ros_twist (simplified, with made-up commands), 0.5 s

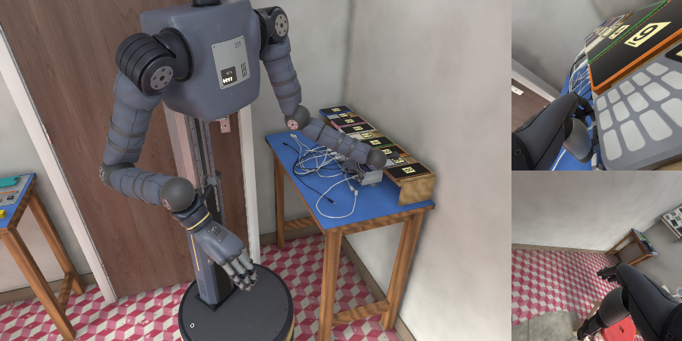R 339 -302 209, 0 0 -100, 99 17 0, 96, tips 15 -12 123, 21 106 124, 4 106 125, -13 107 122, -28 104 102. L 306 457 20, -14 11 -98, 83 -53 -18, 1, tips 16 -35 105, 18 -59 108, 6 -45 63, -10 -43 56, -22 -41 51. Base. Camera 752 -673 830, -55 64 -54, 78 62 -5

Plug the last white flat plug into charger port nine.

right_twist: {linear: {x: 0.000, y: 0.000, z: 0.000}, angular: {x: 0.00, y: 0.00, z: 0.00}}
right_gripper: {position: 0.096}
right_thumb: {thumb_x: 0.000, thumb_y: 0.000, thumb_z: 0.000}
right_index: {index_x: 0.000, index_y: 0.000, index_z: 0.000}
right_middle: {middle_x: 0.000, middle_y: 0.000, middle_z: 0.000}
right_ring: {ring_x: 0.000, ring_y: 0.000, ring_z: 0.000}
right_little: {little_x: 0.000, little_y: 0.000, little_z: 0.000}
left_twist: {linear: {x: -0.015, y: -0.019, z: 0.000}, angular: {x: 0.00, y: -0.02, z: -0.02}}
left_gripper: {position: 0.007}
left_thumb: {thumb_x: -0.011, thumb_y: 0.045, thumb_z: 0.020}
left_index: {index_x: -0.010, index_y: -0.047, index_z: 0.028}
left_middle: {middle_x: 0.000, middle_y: 0.000, middle_z: 0.000}
left_ring: {ring_x: 0.000, ring_y: 0.000, ring_z: 0.000}
left_little: {little_x: 0.000, little_y: 0.000, little_z: 0.000}
cmd_vel: {linear: {x: 0.000, y: 0.000}, angular: {z: 0.000}}
